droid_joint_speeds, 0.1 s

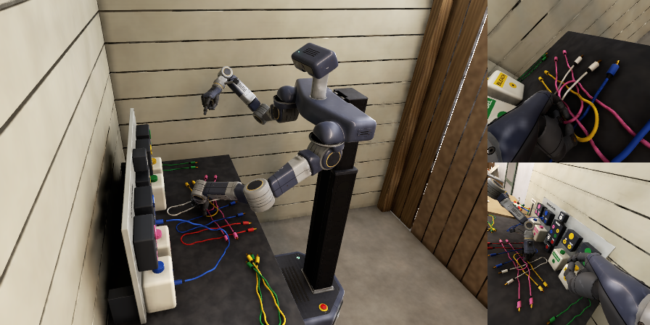R joints 82 69 -38 80 105 -103 -35, 406 -429 332, 12 32 -94, 76 58 30, 0, tips 33 78 94, 29 110 121, 6 41 64, -10 38 59, -22 37 54. L joints 14 72 -103 57 117 -48 -66, 511 -35 3, 0 0 -100, 6 100 0, 2, tips 18 -35 105, 19 -59 107, 6 -44 72, -10 -40 64, -21 -39 58. Torso joints 606. Base. Camera 653 1220 1014, -22 -83 -51, -97 24 2

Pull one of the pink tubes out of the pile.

[0.00, 0.00, 0.00, 0.00, 0.00, 0.00, 0.00, 1.00, 0.000, 0.000, 0.000, 0.000, 0.000, 0.000, 0.000, 0.000, 0.000, 0.000, 0.000, 0.000, 0.000, 0.000, 0.000, 0.00, 0.00, 0.00, 0.00, 0.00, 0.00, 0.00, 1.00, 0.000, 0.000, 0.000, 0.000, 0.000, 0.000, 0.001, 0.000, -0.023, -0.005, 0.000, -0.017, -0.004, 0.001, -0.023, 0.000, 0.000, 0.000, 0.00]
